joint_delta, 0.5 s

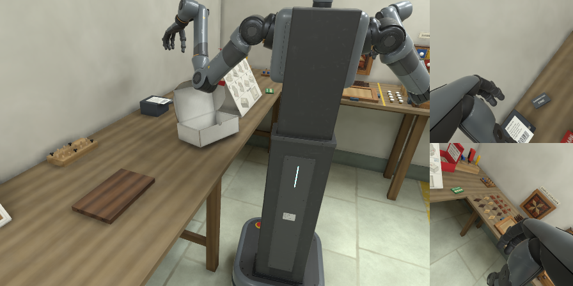R joints 12 44 10 139 51 -104 23, 475 -291 1137, 0 0 -100, 98 20 0, 43, tips 17 17 124, 26 76 125, 6 77 125, -15 78 121. L joints 0 38 46 121 15 -110 29, 334 636 1133, 2 2 -100, -46 -89 -3, 72, tips 16 -2 124, 28 -91 125, 6 -91 125, -17 -92 121. Torso joints 724. Base. Camera -1064 77 1395, 85 22 -47, 25 -97 2

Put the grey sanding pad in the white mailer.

R499500501500500500499499t500500500i500501499m500500500r500500500 L500500500501500499500501t500500500i500501500m500501500r500500500 B501500490
